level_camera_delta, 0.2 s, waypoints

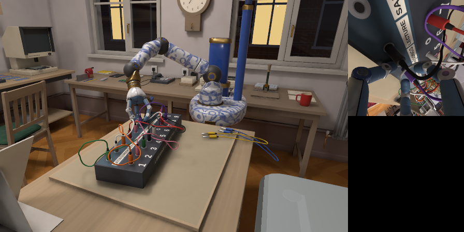R -142 376 918, 22 73 -65, 24 -68 -69, 32, tips 0 -26 146, 19 13 146, -20 10 146. Base. Camera 478, 0 36 93, 100 -1 0

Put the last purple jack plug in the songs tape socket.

R500489500500500500505t500493503i500499500m500500500 B500500500
